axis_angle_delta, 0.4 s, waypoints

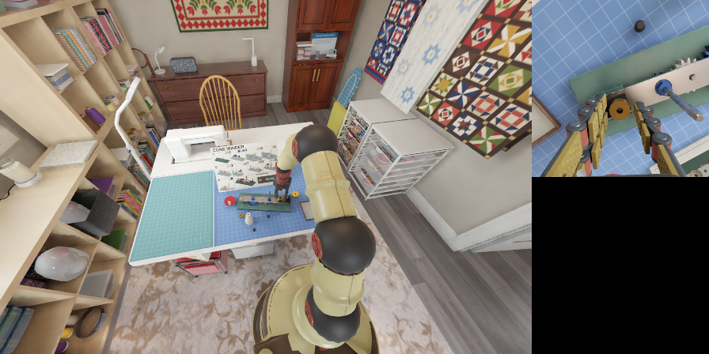R 597 -81 87, 0 0 -100, 62 79 -1, 35. Camera 53 169 988, 61 -18 -77, -28 -96 0

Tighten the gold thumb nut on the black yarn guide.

position: 0.0 0.0 0.0; gripper: 2.0
